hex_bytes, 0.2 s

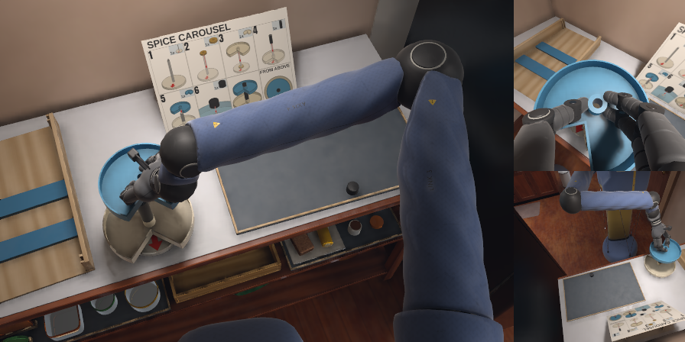R -265 1070 618, -42 77 48, 68 -9 73, 21, tips 0 -28 176, 15 16 177, -15 17 178. Base. Camera 1339, 0 86 51, 100 0 0

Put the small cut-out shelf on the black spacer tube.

7E175787681180A7F5F57800800800800800800800800800800800800
